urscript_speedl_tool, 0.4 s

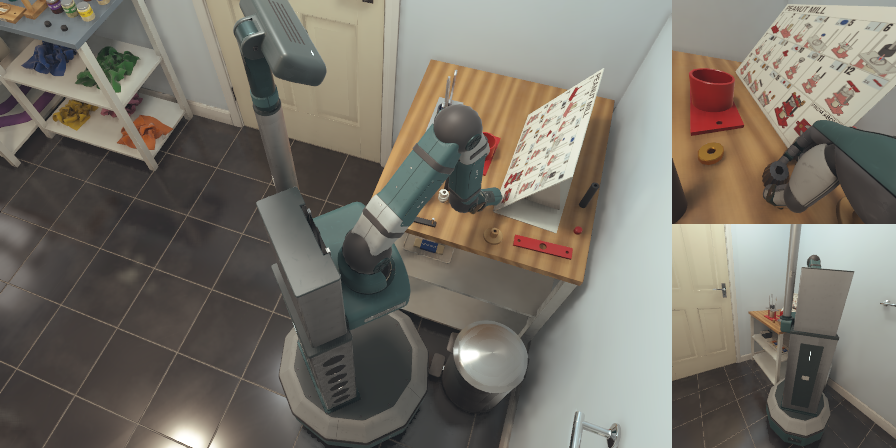R 368 1350 862, -7 93 35, 98 0 19, 18, tips 15 22 124, 16 67 125, 6 43 69. Base. Camera 2125, -5 86 51, 100 6 0

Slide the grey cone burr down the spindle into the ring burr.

speedl(in_tool([0.037, -0.002, -0.053, 0.01, 0.00, -0.02]), a=5)
rq_move(247)
set_thumb([-0.001, -0.007, 0.002])
set_index([-0.002, 0.009, 0.005])
set_middle([0.003, 0.000, -0.011])
set_base([0.000, 0.000, 0.000])
